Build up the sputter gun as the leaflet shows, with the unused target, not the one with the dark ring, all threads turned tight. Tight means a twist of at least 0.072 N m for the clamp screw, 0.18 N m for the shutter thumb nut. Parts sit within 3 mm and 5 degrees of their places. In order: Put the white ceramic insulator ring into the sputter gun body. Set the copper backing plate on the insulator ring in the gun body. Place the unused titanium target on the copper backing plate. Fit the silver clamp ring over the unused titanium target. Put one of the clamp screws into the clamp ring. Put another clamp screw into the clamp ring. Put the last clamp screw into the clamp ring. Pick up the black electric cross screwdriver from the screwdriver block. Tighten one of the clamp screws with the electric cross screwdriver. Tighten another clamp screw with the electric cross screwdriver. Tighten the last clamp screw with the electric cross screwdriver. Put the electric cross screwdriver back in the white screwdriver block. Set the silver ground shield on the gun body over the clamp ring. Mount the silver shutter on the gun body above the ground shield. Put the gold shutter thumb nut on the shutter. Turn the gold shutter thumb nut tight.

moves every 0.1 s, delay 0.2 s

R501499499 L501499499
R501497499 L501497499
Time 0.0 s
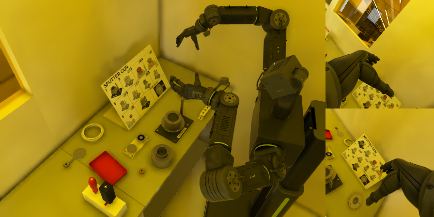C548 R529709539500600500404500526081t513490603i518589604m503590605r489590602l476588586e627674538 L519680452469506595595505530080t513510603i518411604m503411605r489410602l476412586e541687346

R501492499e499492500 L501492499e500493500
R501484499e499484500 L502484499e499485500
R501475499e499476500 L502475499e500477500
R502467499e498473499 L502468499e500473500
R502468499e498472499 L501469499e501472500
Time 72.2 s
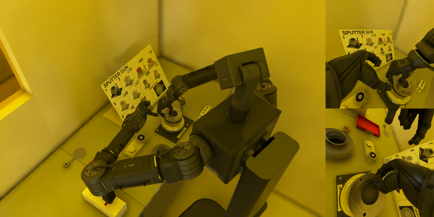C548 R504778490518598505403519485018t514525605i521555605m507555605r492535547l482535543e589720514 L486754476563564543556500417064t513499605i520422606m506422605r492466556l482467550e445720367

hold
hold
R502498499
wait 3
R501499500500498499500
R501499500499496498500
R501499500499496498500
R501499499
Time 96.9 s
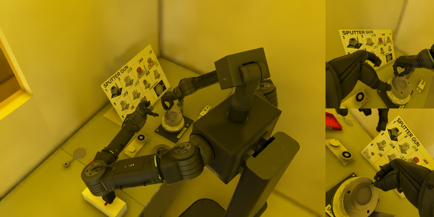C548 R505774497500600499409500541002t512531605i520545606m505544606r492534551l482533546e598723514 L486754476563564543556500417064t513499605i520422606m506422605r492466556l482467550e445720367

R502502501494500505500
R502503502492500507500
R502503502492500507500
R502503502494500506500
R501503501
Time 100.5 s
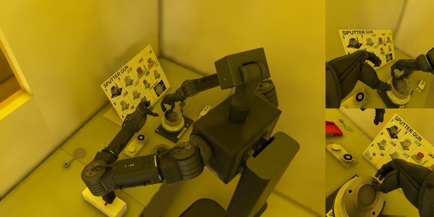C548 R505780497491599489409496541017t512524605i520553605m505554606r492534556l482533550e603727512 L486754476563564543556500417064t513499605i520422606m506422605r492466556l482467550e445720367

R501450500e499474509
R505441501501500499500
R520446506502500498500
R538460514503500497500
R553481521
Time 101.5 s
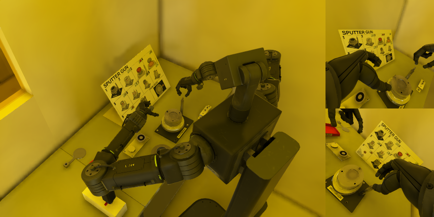C548 R528759507494600493409497541020t512523604i520555605m506556605r492534556l482533550e624711512 L487754476563564543556500417064t513499605i520422606m506422605r492466556l482467550e445720367

R564518525502500498500
R560526523502500498500
R547540518503500497500
R532554512503500497500
R516563506
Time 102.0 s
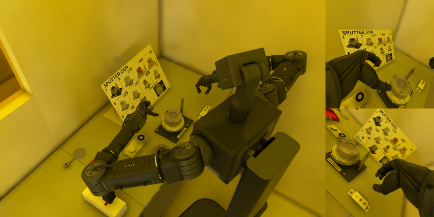C548 R554767518496600496409498541020t512523604i520555605m506556605r492534556l482533550e647703500 L487754476563564543556500417064t513499605i520422606m506422605r492466556l482467550e445720367

R507564502502500498500
R502554499
R500540498502500499500
R500523498
hold
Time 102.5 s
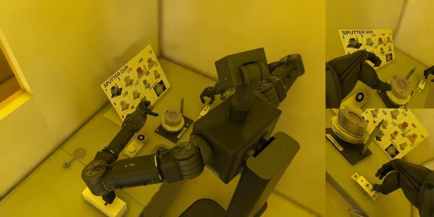C548 R560791521499600498409500541020t512523604i520555605m506556605r492534556l482533550e646708500 L486754476563564543556500417064t513499605i520422606m506422605r492466556l482467550e445720367

hold
hold
hold
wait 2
R500507499
R499515499e492506505
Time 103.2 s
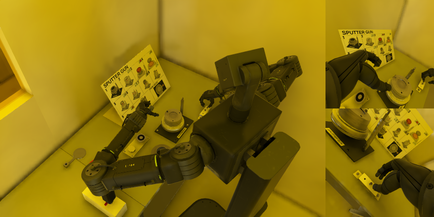C548 R560796521500600500409500541020t512523604i520555605m506556605r492534556l482533550e644711501 L487754476563564543556500417064t513499605i520422606m506422605r492466556l482467550e445720367

R499519499
R500518500
R500515500
R501513499
R501508499
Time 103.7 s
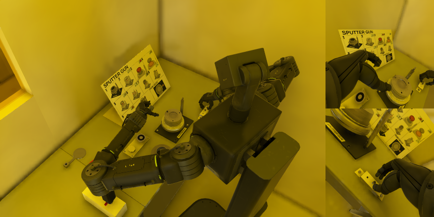C548 R560802521500600499409500541020t512523604i520555605m506556605r492534556l482533550e641713503 L486754476563564543556500417064t513499605i520422606m506422605r492466556l482467550e445720367

R500504498
hold
Rt500502500i500498500m500498500
Rt500504500i500496500m500496500
hold
Rt500503500i500496500m500496500
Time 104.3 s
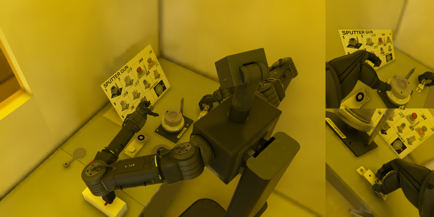C548 R560805521500600500409500541019t512524604i520555605m506556605r492534556l482533550e640715503 L487754476563564543556500417064t513499605i520422606m506422605r492466556l482467550e445720367

Rt500503500i500496500m500496500
Rt500503500i500496500m500496500
Rt500503500i500496500m500495500
Rt500503500i500495500m500495500
Rt500503500i500495500m500495500
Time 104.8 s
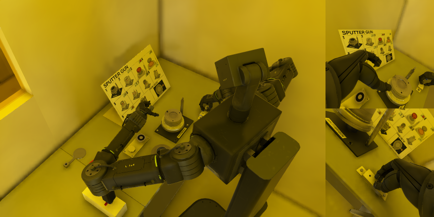C548 R560805521500600500409500541008t512529604i520549605m506549605r492534556l482533550e640715503 L487754476563564543556500417064t513499605i520422606m506422605r492466556l482467550e445720367

Rt500499500m499499500
Rt501504499i499499499m499499499r500500499
Rt501505498i499501499r500500497l500500498
R501498499t500507499i499500500m500497499
R500491499t500505499l500500498
